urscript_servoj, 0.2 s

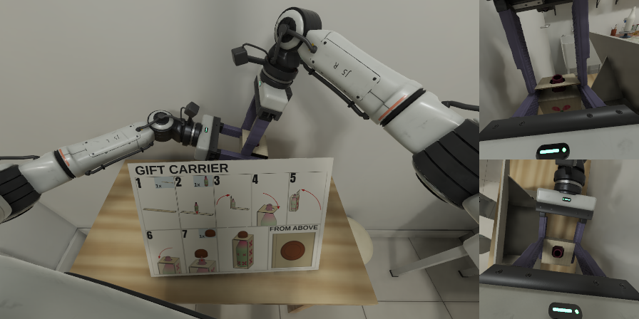R joints 82 -5 -67 52 -97 92 -50, 526 102 217, -8 30 -95, 97 25 0, 79. L joints 45 47 -58 88 -51 44 -76, 535 69 174, 23 -92 -31, -97 -24 0, 80. Torso joints 391. Base. Head 15 49. Camera 145 20 577, 64 17 -75, 26 -97 0
servoj([1.4319, -0.0806, -1.1694, 0.9147, -1.6916, 1.6066, -0.8689]) # right
rq_move(97) # right
servoj([0.7907, 0.8216, -1.0061, 1.5392, -0.8910, 0.7633, -1.3306]) # left
rq_move(97) # left
set_torso([0.391])
set_base([0.000, 0.000, 0.0000])
set_head([0.2592, 0.8513])

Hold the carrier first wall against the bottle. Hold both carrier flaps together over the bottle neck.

servoj([1.4306, -0.0785, -1.1699, 0.9204, -1.6926, 1.6045, -0.8709]) # right
rq_move(103) # right
servoj([0.7890, 0.8234, -1.0058, 1.5430, -0.8925, 0.7593, -1.3293]) # left
rq_move(57) # left
set_head([0.2563, 0.8501])
